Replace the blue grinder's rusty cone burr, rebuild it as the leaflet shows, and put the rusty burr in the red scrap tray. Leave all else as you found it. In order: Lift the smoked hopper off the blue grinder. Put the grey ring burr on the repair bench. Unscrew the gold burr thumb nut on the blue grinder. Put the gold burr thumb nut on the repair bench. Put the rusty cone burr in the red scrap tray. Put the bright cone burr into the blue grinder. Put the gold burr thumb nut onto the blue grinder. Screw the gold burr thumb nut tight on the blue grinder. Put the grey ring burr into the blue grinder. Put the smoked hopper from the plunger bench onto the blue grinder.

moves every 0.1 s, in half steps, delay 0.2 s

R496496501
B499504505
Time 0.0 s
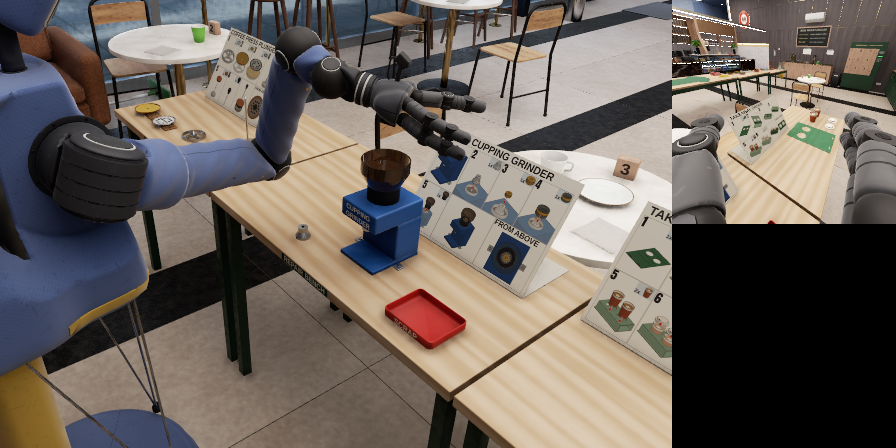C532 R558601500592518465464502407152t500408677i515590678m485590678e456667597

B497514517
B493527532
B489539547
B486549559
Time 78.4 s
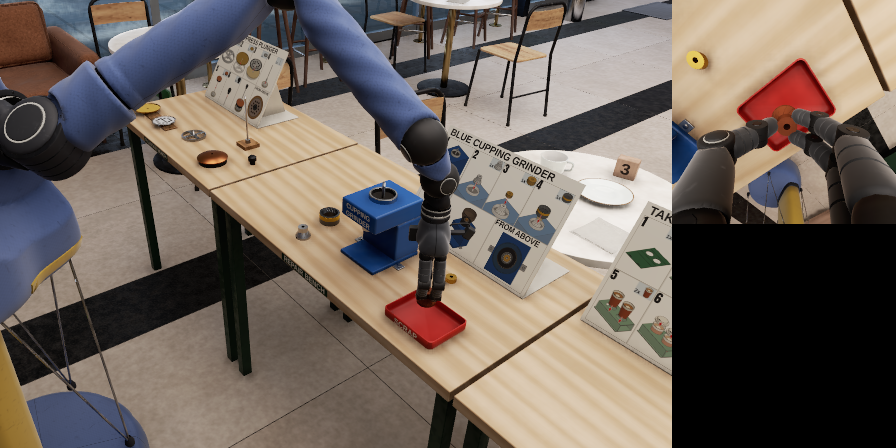C532 R551702510500600496495496400014t500481676i515519678m485517677e472553567

hold
R496504499
R494514499
R496530499
R496540501e524534487
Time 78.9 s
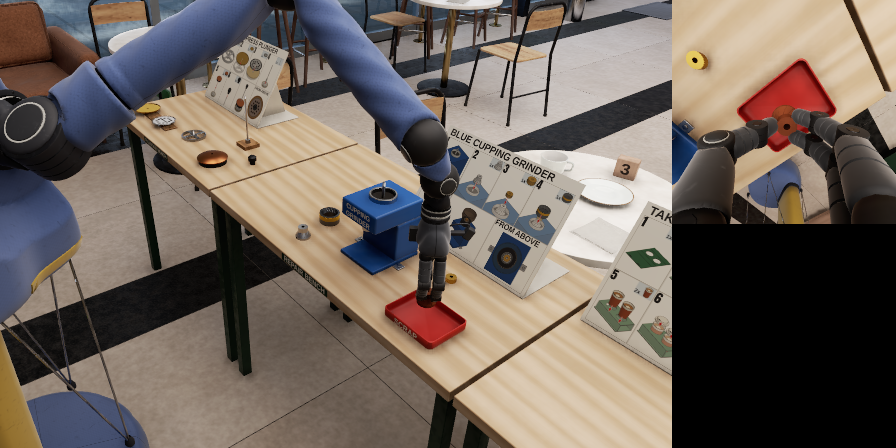C532 R551703510500600496495496400014t500481676i515519678m485517677e472555567

R498538498e522530485
R498528498
R496516499
R496510501t500510496i500490496m500495498
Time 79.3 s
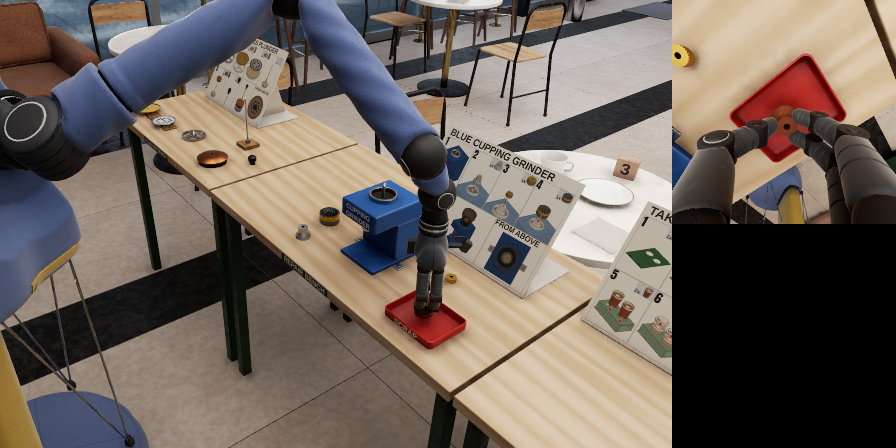C532 R551712510500600496495496400014t500481676i515519678m485517677e475559566

Rt500503499i500497499m500498500
Rt500499500i500501500m500501500
R498496498t500498500i500502500m500502500
Rt500497500i500503500m500503500
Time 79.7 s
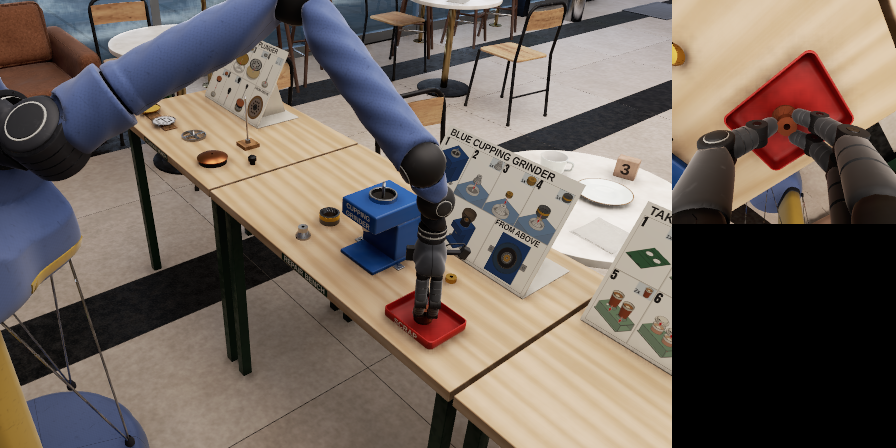C532 R551715510500600496495496400016t500481676i515520678m485518678e476561566

Rt500496500i500504500m500504500
Rt500493500i500506500m500508500
Ri500504500m500506500
hold
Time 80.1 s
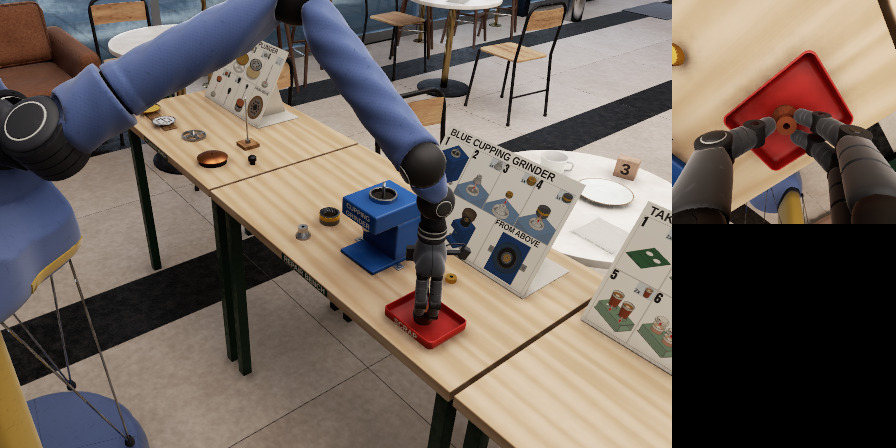C532 R551715510500600496495496400023t500477676i515524678m485521678e476561566

hold
hold
Rm500501500
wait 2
R498482500
R498464500t500498500i500502500m500502500
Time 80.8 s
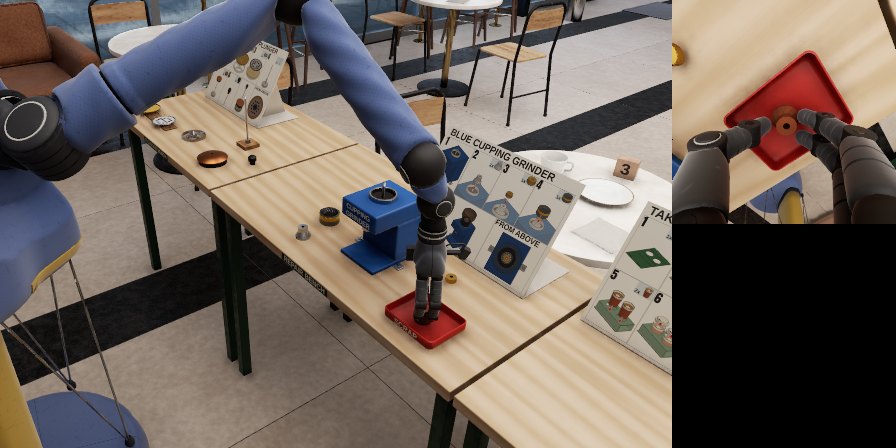C532 R551715510500600496495496400033t500472676i515527678m485527678e476561566

R496440501500500498500
R492420503501498494500
R483404512500496486500e455444524
R473396522501494476500e435432543
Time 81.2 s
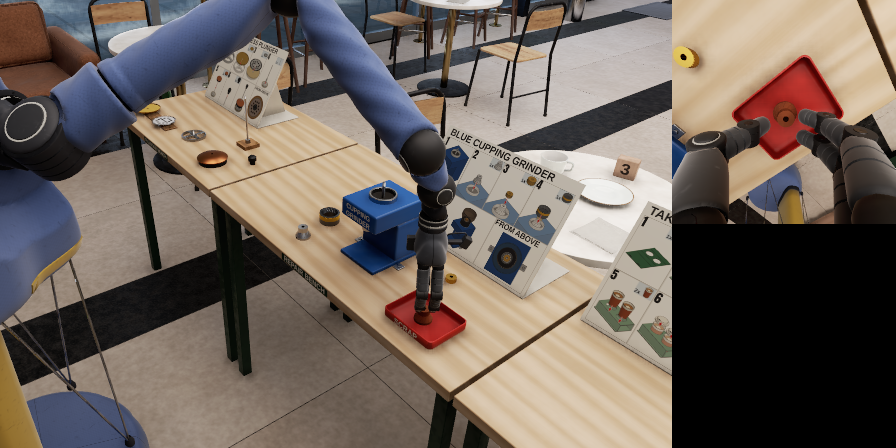C532 R550704510502600497495497400036t500470676i515528678m485529678e471554568

R462402533502492467500e423436561
R457414542501490464500e418444565
R450426551501490466500e416452566
R443434558502488467500e412456564
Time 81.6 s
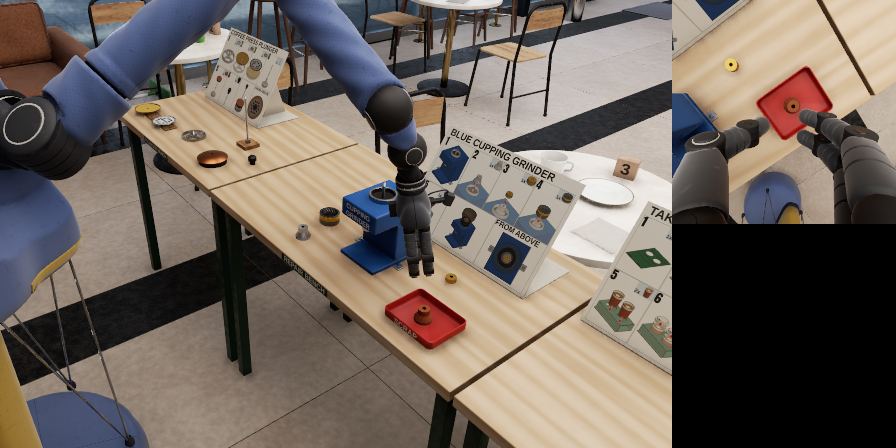C532 R544683517525597499500498400037t500470676i515529678m485529678e453538581

R434442567500486472500e411462560
R431450572499484480500e414468554
R428460578501482490500e420474549
R428468580500482500500e425480544
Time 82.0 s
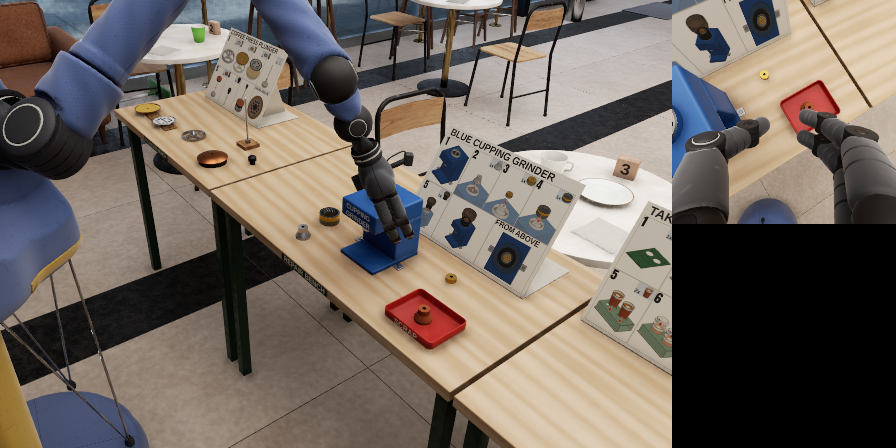C532 R532671531544590503510498401037t500470676i515529678m485529678e432528594

R428478580499482504500e429486540
R426486583499480504500e431490540
R424496583501480504500e435496539
R425502585501480504500e437500539
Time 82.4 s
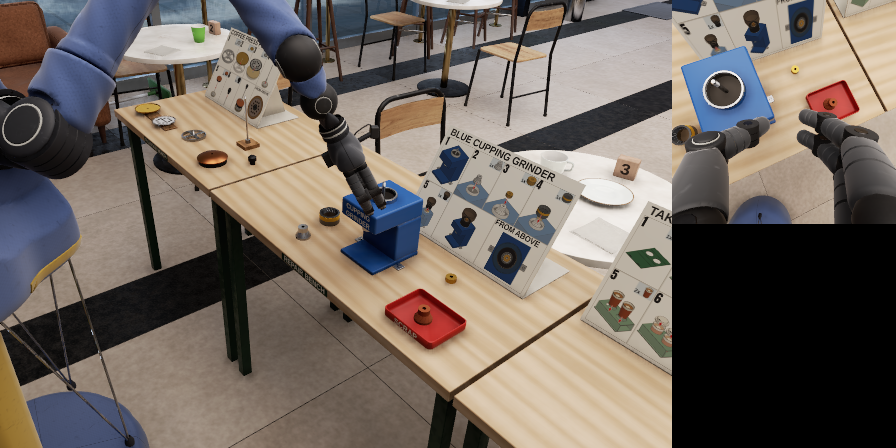C532 R516666549543590508524497403037t500470676i515529678m485529678e414524603

R426510583499482504500e441506538
R428516580499482506500e447510537
R430526580498482514500e456516536
R432534580493484521500e463524537
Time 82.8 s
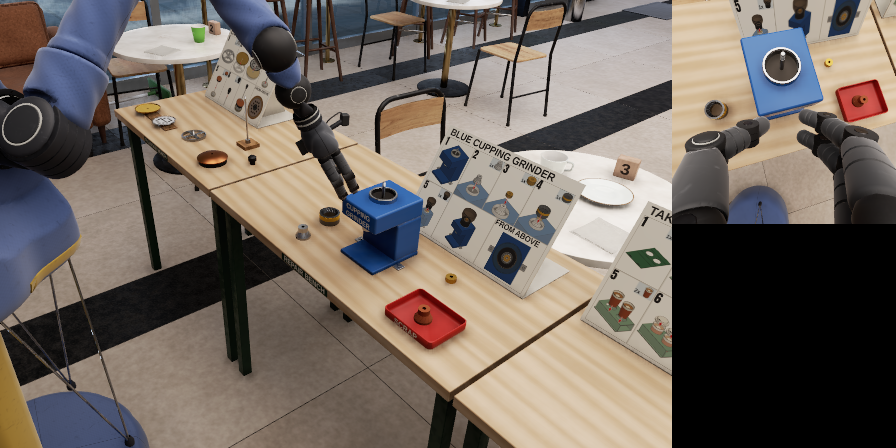C532 R500669567540591513537497407037t500470676i515529678m485529678e398524612

R437544575488486528500e473534542
R441554572486486532500e489542542
R446568566484488532500e506554542
R455578556484492530500e520560544
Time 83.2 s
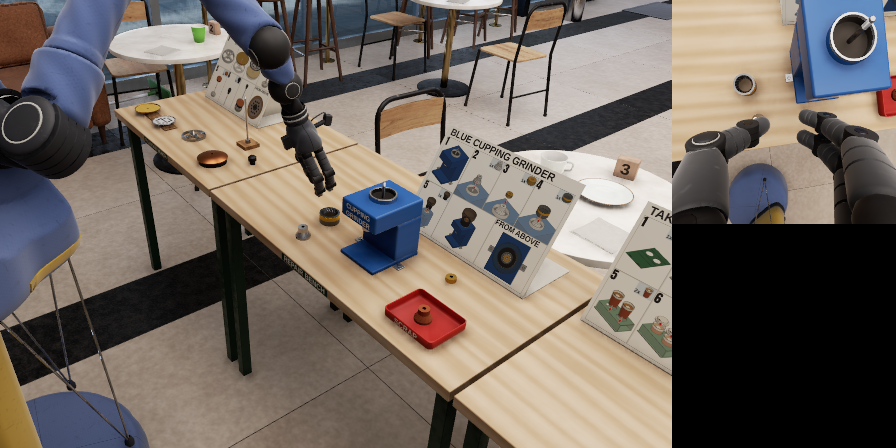C532 R486678583521597508547497412037t500470676i515529678m485529678e390531621

R465584541485494524500e534564540
R475584528490496517500
R485566512495498511500
R492540503
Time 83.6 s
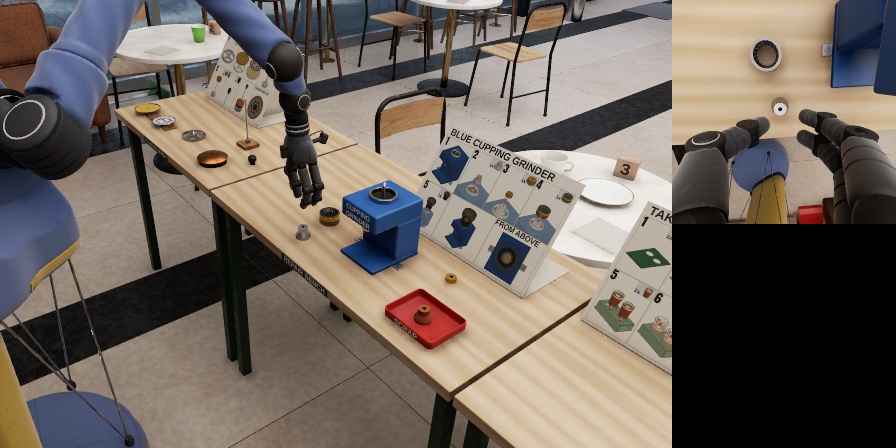C532 R478697593503600497552496415037t500470676i515529678m485529678e394544630

R496514499
hold
R498496500
hold
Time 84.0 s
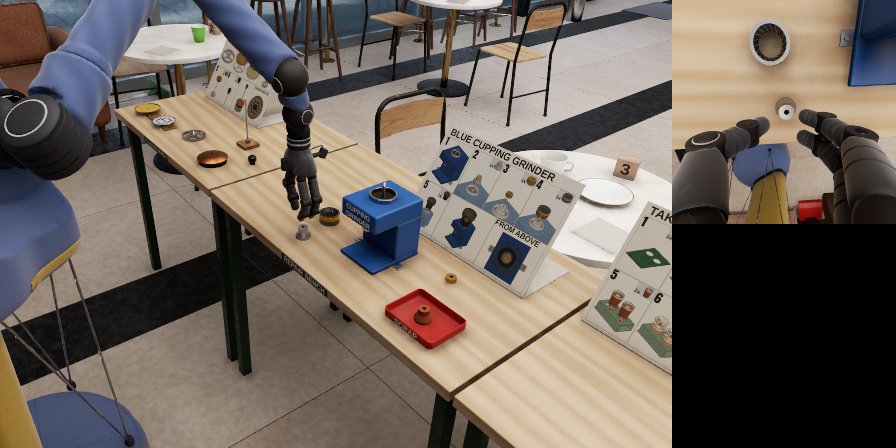C532 R478702593501600497553497415037t500470676i515529678m485529678e396548632

hold
R498498498
R497498496
hold
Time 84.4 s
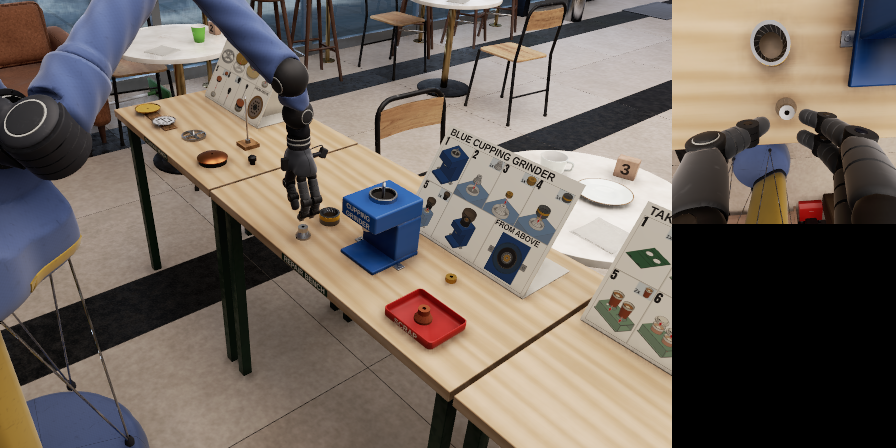C532 R478702593501600497553497415037t500470676i515529678m485529678e396548632

hold
hold
R502510498
R503524496
R503542496e532534510
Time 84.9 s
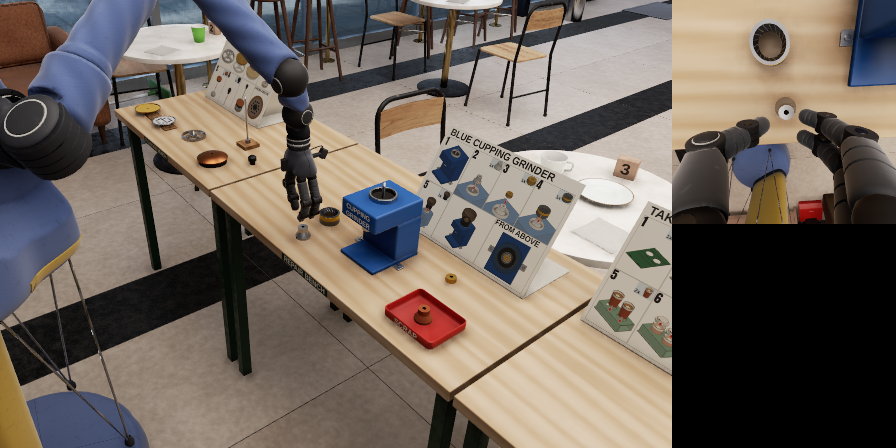C532 R478703593502600497553497415037t500470676i515529678m485529678e397549632

R500552498e534540512
R498546500e528538510
R496530499
R498512498
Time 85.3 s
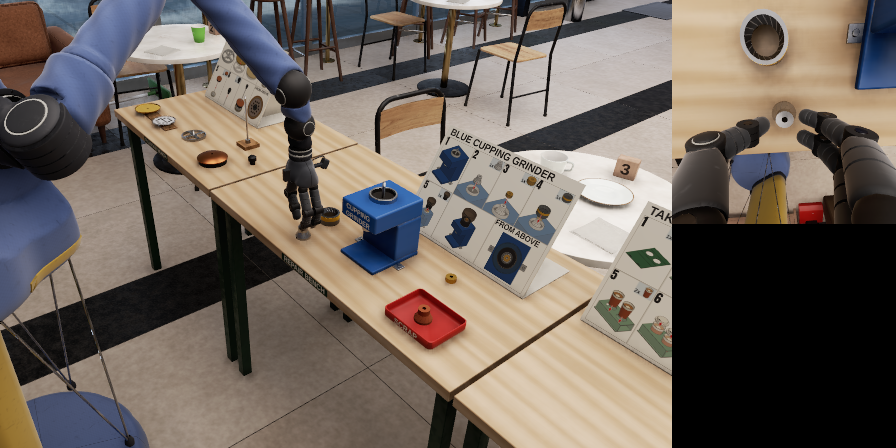C532 R479713592501600497552497415037t500470676i515529678m485529678e403556634

hold
hold
Rt500504500i500495500m500496500
Rt500512500i500487500m500489500
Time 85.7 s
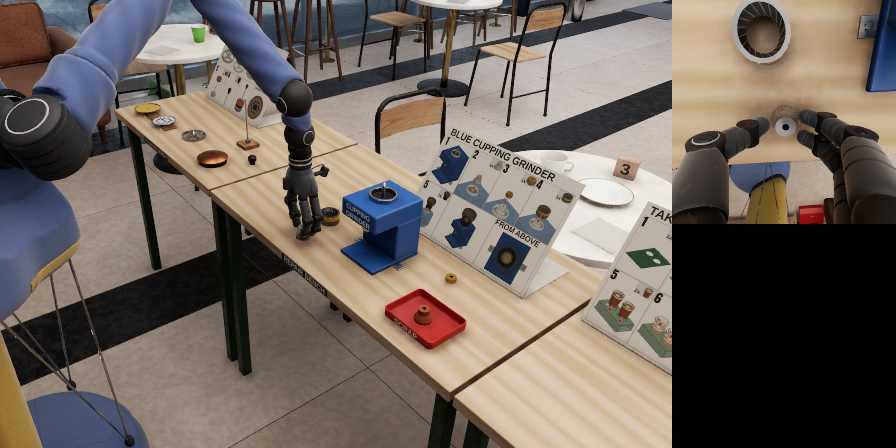C532 R479716592502600497553497415037t500470676i515529678m485529678e403557635

Rm500489500
Rt500510500i500494499m500489500
Rt500499500m500495500
Rt500502499i500496499m500500499
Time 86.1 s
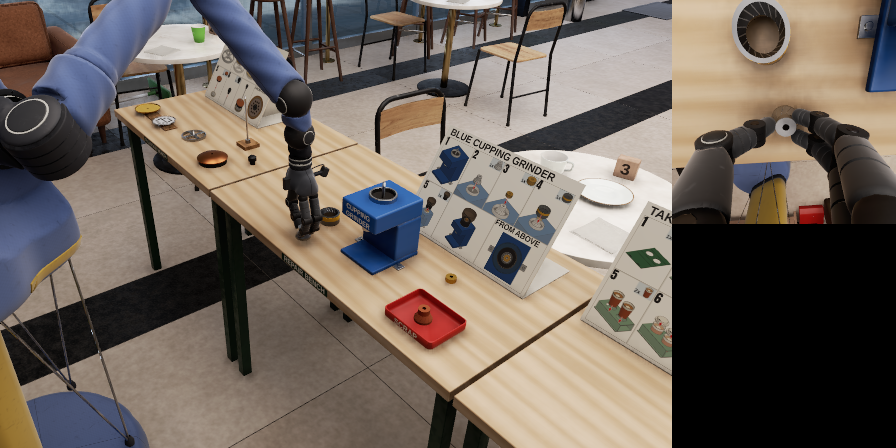C532 R479716593502600497553497415018t500479677i515520679m485519678e403557635

Rt500507497i500492498m500497498
Rt500514495i500489497m500493497
Rt500517493i500487495m500490496
Rt500511496i500490497m500494498
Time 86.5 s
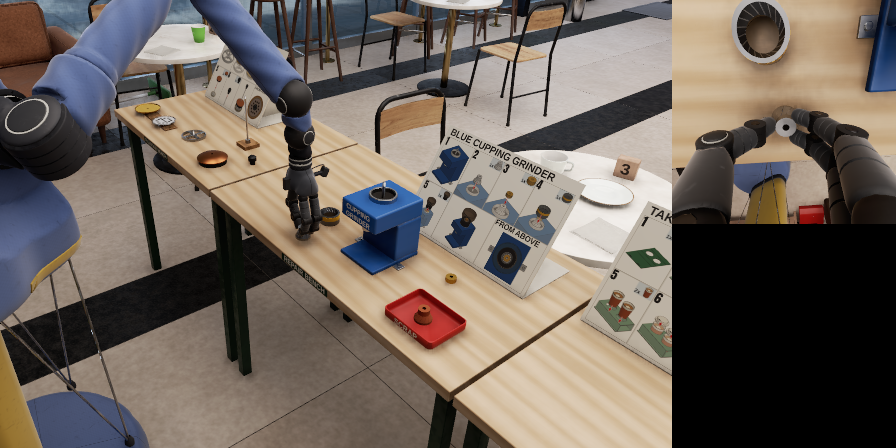C532 R479716592502600497553497415016t500480677i515519679m485518677e404557635

Rm500494498
hold
Ri500489496m500493498
hold
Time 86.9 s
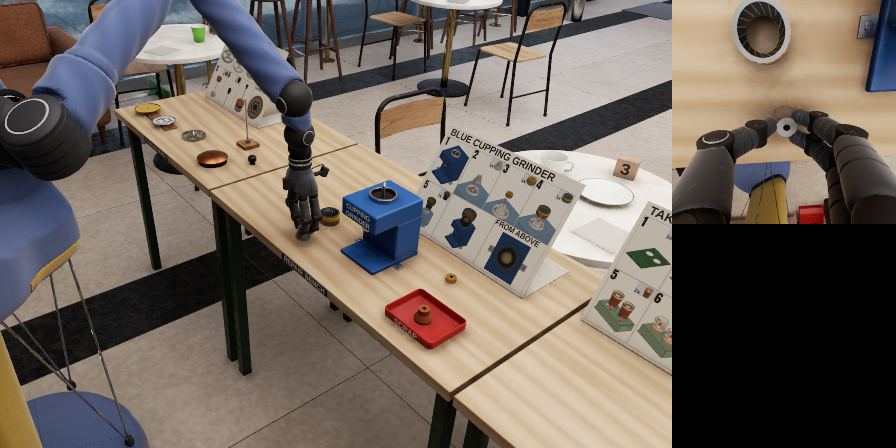C532 R479716592502600497553497415015t500480676i515519679m485518677e403557635

Rt500511496
hold
R498496500t500512495m500492497
Ri500488496
hold
Rt500513495
hold
R498490498i500487495m500491497
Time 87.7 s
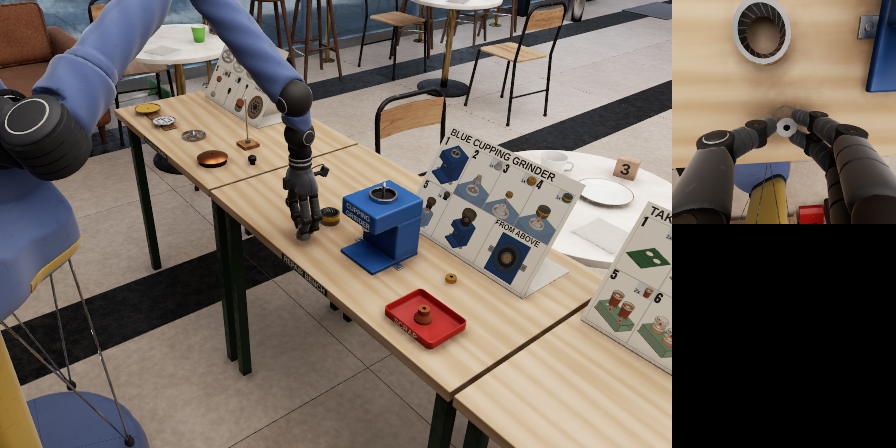C532 R479716593502600497553497415015t500481676i515519679m485517677e403557635

R498482498
R498464498t500514495
R500444498
R506420497500502500500e483450478
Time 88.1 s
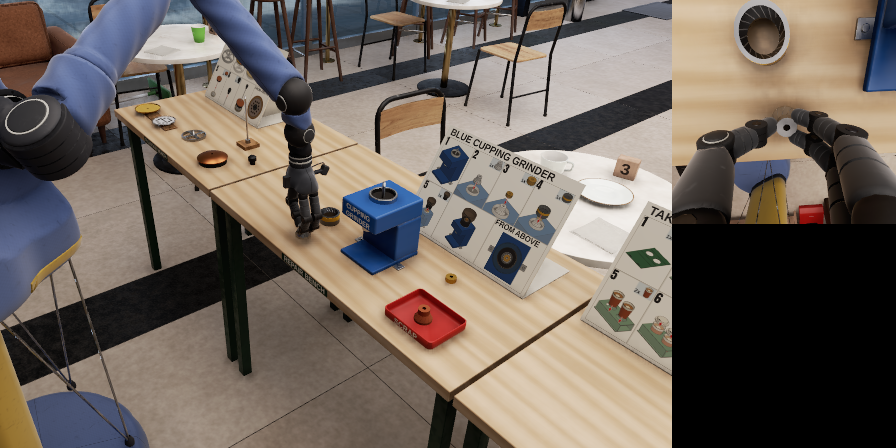C532 R479712592502600497552497415015t500481676i515519678m485517677e402555634

R513404494500504500500e482440468
R523396491500506500500e487438463
R534396485500508500500e497444460
R544400484500510500500e509450458
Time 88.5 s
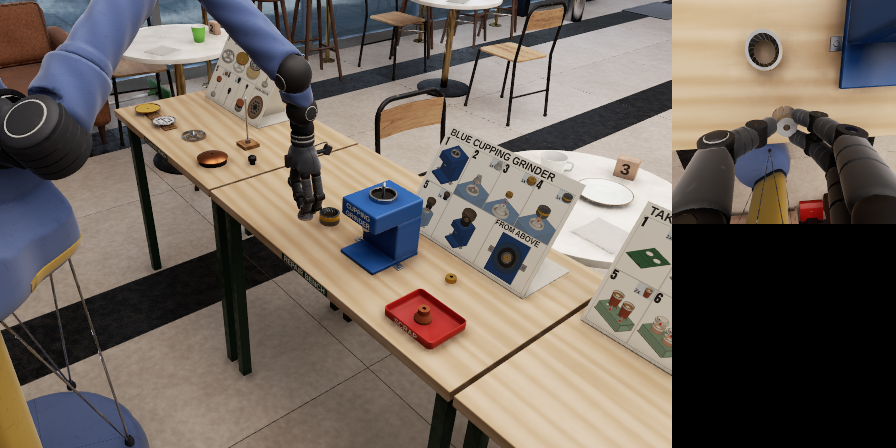C532 R482694591502600497550497414015t500481676i515519678m485517677e397542628

R552408481500512500500e518456457
R560412478498512500500e528462456
R565420473498512500500e538468455
R571428472500512500500e548474453
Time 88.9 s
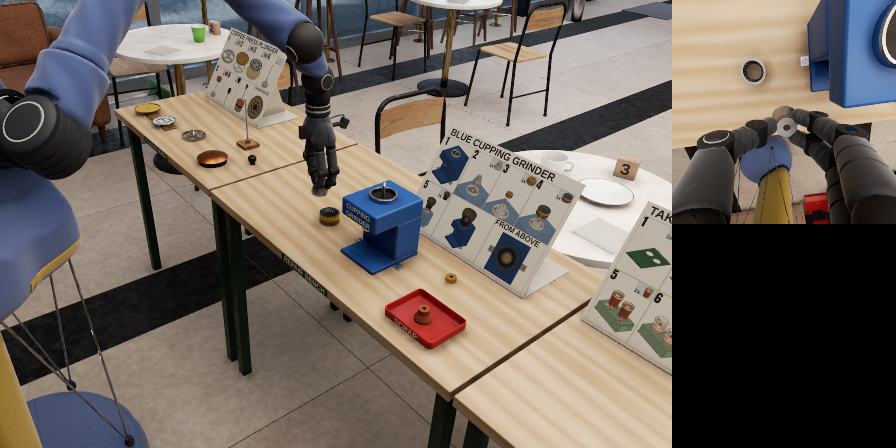C532 R493675588501600497543497410015t500481676i515519678m485517677e399531619

R579432469500512500500e558480452
R585442468500510498500e564486451
R586452466500510498500
R584468467500508500500
